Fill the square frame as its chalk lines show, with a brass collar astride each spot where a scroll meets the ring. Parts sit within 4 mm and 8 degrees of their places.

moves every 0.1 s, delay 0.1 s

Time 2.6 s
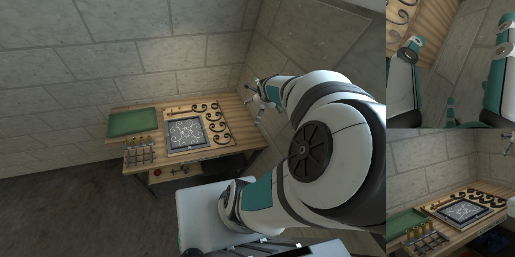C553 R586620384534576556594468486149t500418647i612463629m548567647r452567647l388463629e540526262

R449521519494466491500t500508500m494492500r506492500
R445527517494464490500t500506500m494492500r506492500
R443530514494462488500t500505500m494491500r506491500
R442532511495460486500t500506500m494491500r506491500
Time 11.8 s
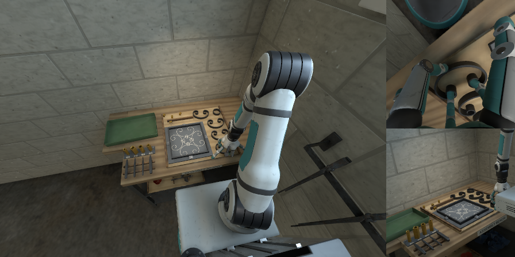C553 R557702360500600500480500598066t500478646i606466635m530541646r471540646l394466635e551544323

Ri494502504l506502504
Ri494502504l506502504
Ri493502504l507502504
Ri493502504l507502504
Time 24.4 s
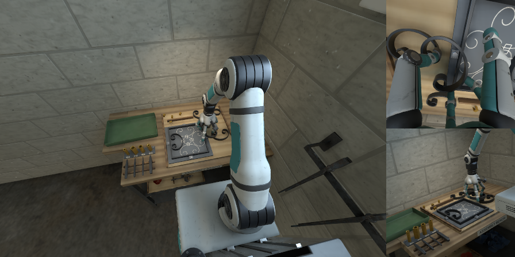C553 R523689393500600501427500568078t500450646i594469643m522531646r470543646l411471645e533548327

R485498480499538501500
R486499480499539501500
R486499479500539500500
R485498478500539500500
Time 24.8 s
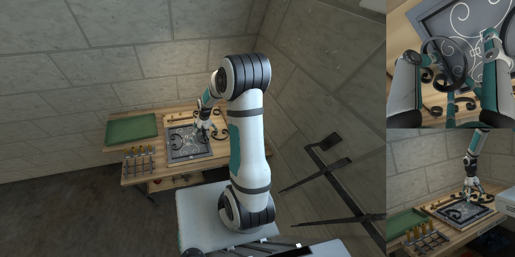C553 R516689385500600501475500597078t500450646i594469643m522531646r470543646l411471645e530546323

R484498478500539501500
R484498479500539501500
R484499477499539500500
R483499476499538500500
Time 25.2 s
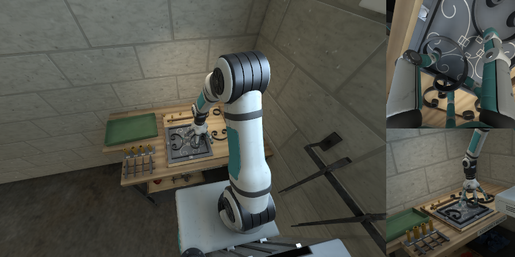C553 R510689377500600501525499597078t500450646i594469643m522531646r470543646l411471645e528543320

R482500475500538501500
R482502475500536501500
R486506480500527500500
R492510488500517500500
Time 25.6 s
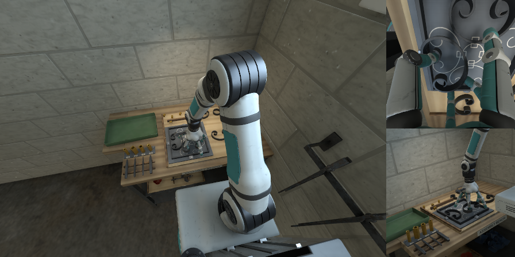C553 R501690366501600501573499568078t500450646i594469643m522531646r470543646l411471645e523542316

R497507494499509501500
hold
hold
hold
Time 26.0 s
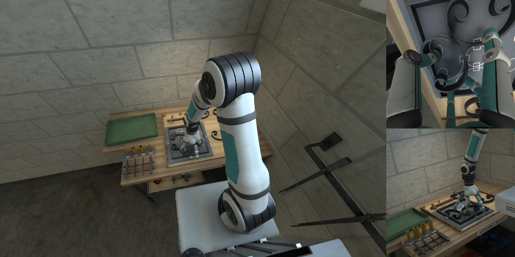C553 R500693365500600500578500562078t500450646i594469643m522531646r470543646l411471645e522543316

R502500500
R502502501500500501500
R502504500
R502505499
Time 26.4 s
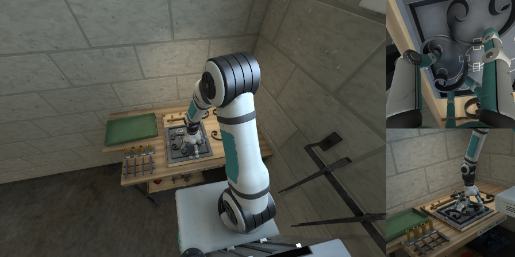C553 R501694365499600500578501562078t500450646i594469643m522531646r470543646l411471645e522543318

R501506499
R500506499
R500506499
R500506499
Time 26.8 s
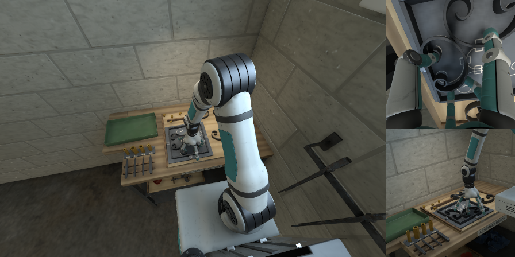C553 R501697365499600500578501562078t500450646i594469643m522531646r470543646l411471645e521545319

R501505499
R501503499
hold
R501499499
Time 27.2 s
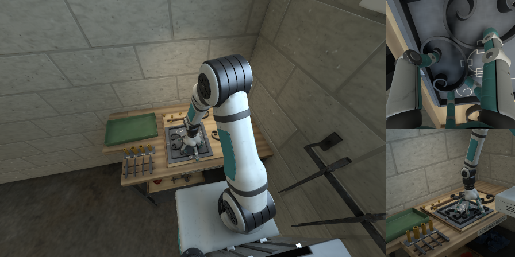C553 R500699365499600500578501562078t500450646i594469643m522531646r470543646l411471645e520546321

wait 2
R501499499t500510498m495493498r505493499
Rt500499500m500499500r500500501
Rm500501500r500501500
Rm500501500
Rt500500499m501501500r499500500
Rt500499500r499501500
Rt500496500i501500499m503504500r497504500l498500499
Rt500494501i509497494m506508500r496505500l488496493
Rt500496500i511496492m508510500r497503500l487496492
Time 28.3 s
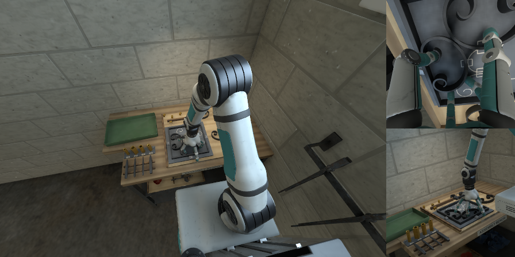C553 R500699365499600500578501562087t500445647i595469643m525535647r467546647l410471645e520546321

R501498499501500500500t500499500i511496492m507508500r499500500l487496492
R501494499t500501500i510497492m504505500l488496491
R501490499i508497493m503503500l490497492
R501486500r501498500l493498494
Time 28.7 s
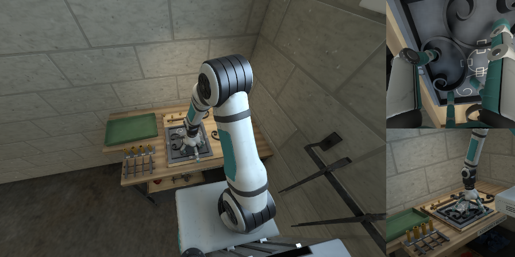C553 R500698365499600500578500562098t500443647i608465633m532544647r466548647l393465634e521545320

R502483500500498500500i503499497
R505483501500491500500l498499498
R509484504500482500500m500501500
R516488508500472500500
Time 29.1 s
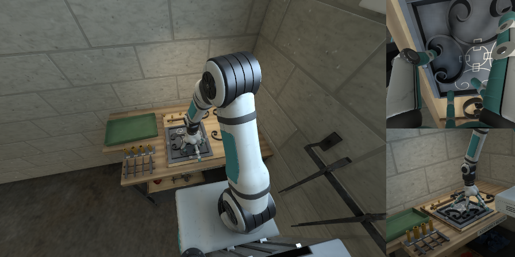C553 R501691365499600501572500569097t500444647i612463629m533545647r466546647l388464630e523541316

R521491511500465500500
R523494511500462500500
R522495511500461500500
R521497511501461500500
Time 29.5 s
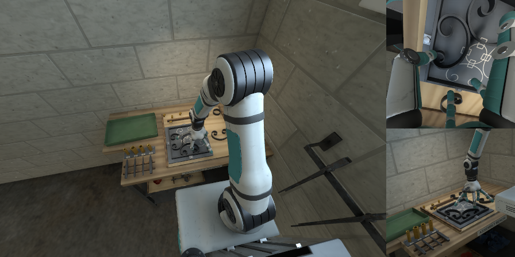C553 R510688370499600500529500596097t500444647i613463629m533546647r466546647l388463629e528541316

R520498510501461499500
R520499509501461499500
R520499509500461499500
R520499510500461500500
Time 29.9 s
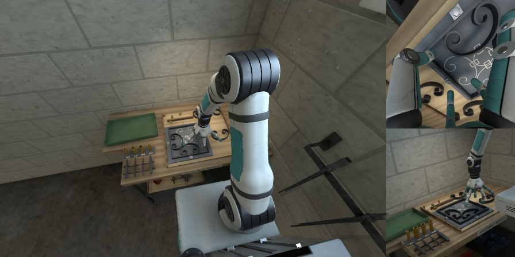C553 R518688374499600500472499596097t500444647i613463629m533546647r466546647l388463629e532541318

R519500510500461500500
R519500509501461500500
R519499509501461499500
R520498509501461499500
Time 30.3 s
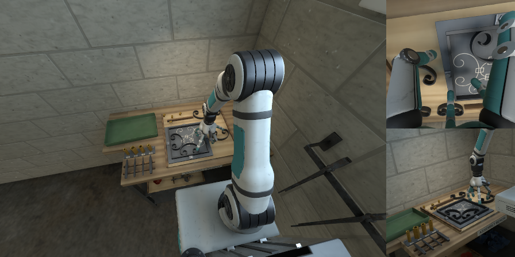C553 R526688379499600500424499565097t500444647i613463629m533546647r466546647l388463629e535542320

R519499510500461500500
R520500510500461500500
R521500510500461499500
R521500510501461499500
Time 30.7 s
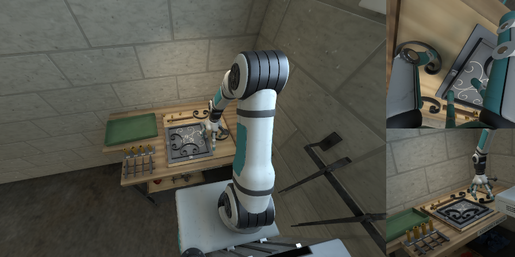C553 R533688383499600500402499520097t500444647i613463629m533546647r466546647l388463629e538543322

R522501511501461500500
R522504511500462500500
R521507511500465499500
R516511508500473499500
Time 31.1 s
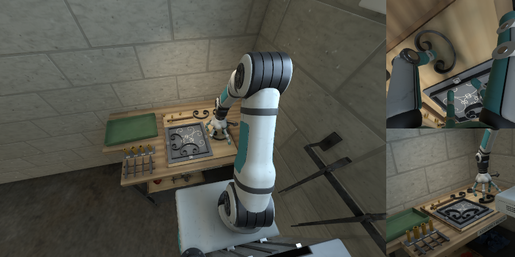C553 R543689388500600500409500458097t500444647i613463629m533546647r466546647l388463629e543547326

R509512504501481500500
R504508501501490500500
hold
hold
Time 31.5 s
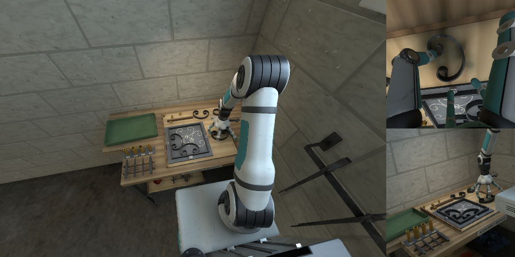C553 R546693390500600500422500438097t500444647i613463629m533546647r466546647l388463629e544549329

hold
R501508499
R501516500
R501520500
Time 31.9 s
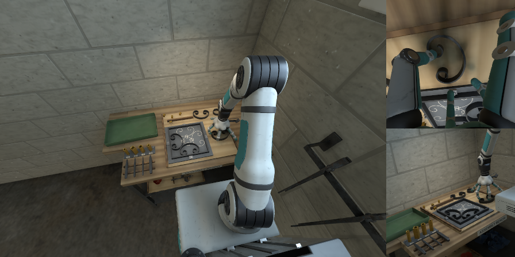C553 R546697390500600500422500438097t500444647i613463629m533546647r466546647l388463629e544551331

R501517499500500500500
R501510498
hold
hold
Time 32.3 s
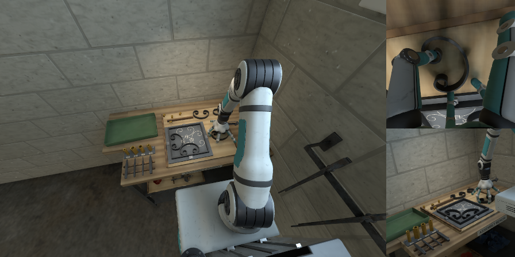C553 R546702390500600500422500438097t500444647i613463629m533546647r466546647l388463629e545554334

R500499499t500502500m499499500r501499500
Rt500505500m497496500r503496500
hold
Rt500505500m497496500r503496500
Rt500505500m497496500r500500499
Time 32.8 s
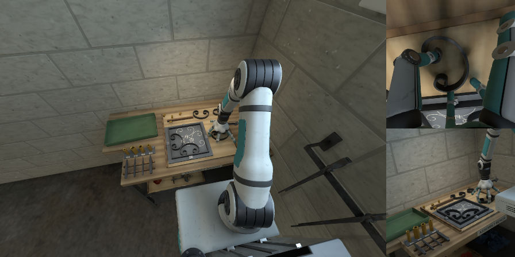C553 R546702390500600500422500438090t500448647i613463629m531543647r468544647l388463629e544554334

Rt500500499m497496500
Rt500499500m497496500
Rm497496500
Rm497496500
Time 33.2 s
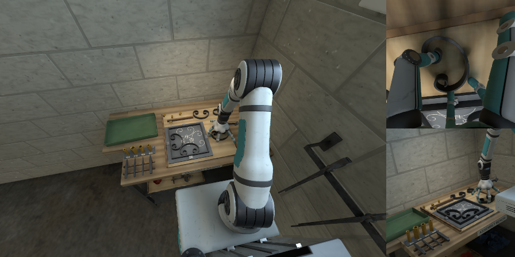C553 R546702390500600500422500438087t500448647i613463629m528538647r468545646l388463629e544554334

Rm497495500r500500501
Rm497495500
Rm497495500
Rm499498500
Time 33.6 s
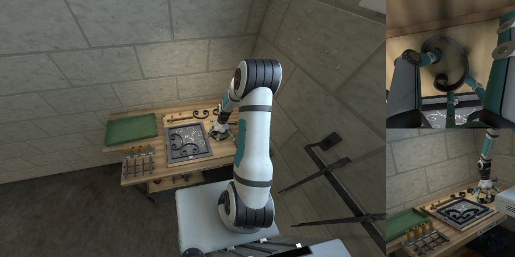C553 R546702390500600500422500438084t500447647i613463629m525534647r468545647l388463629e544554334

Rt500508498i499501502m496495498r504495499l501501501
Rt500515497i495502504m493491496r507490498l504502504
Rt500519495i494502505m490487494r510486497l506502505
Ri494502505l506502505
Rt500519496i494502505m491485495r510486497l506502505
